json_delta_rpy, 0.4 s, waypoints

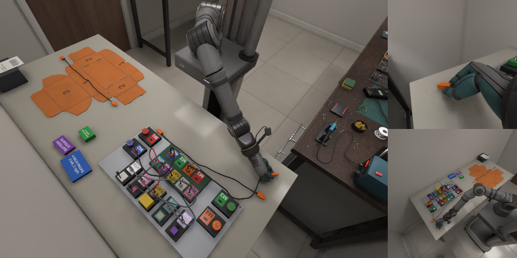R 322 552 10, -40 59 -70, 80 60 6, 1, tips 16 27 105, 14 44 105, 5 37 60. Base. Camera 748 511 696, -45 -36 -82, -67 74 5

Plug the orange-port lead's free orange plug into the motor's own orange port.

{"arm": {"position": {"x": -0.5, "y": -0.5, "z": -3.2}, "rotation": {"roll": -0.3, "pitch": -0.1, "yaw": 0.0}, "grip": 0.00, "thumb": {"thumb_x": -0.8, "thumb_y": 21.2, "thumb_z": -8.4}, "index": {"index_x": 4.4, "index_y": -21.2, "index_z": -10.4}, "middle": {"middle_x": 0.0, "middle_y": 0.1, "middle_z": -5.3}}, "base": {"forward": -0.1, "left": 0.1, "turn_left": 0.0}}
